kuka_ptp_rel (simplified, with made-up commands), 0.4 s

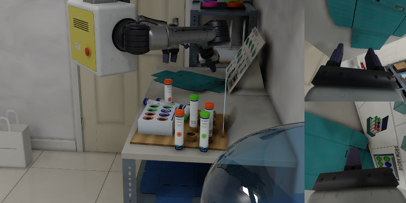R joints 89 7 -111 76 59 -52 41, 655 48 945, 56 15 -82, 62 -73 29, 0. L joints 84 47 -99 75 95 -81 -46, 586 359 930, -12 -4 -99, -95 -29 13, 60. Torso joints 356. Base. Camera -741 -1607 1528, 49 80 -34, 85 -52 0

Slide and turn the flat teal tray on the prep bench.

R: PTP_REL {A1 -3.59, A2 -4.39, A3 1.98, A4 -16.10, A5 6.09, A6 4.28, A7 -13.03}
R: GRIP(3.3)
L: PTP_REL {A1 -4.34, A2 -5.17, A3 0.49, A4 -10.02, A5 -0.25, A6 1.98, A7 -7.14}
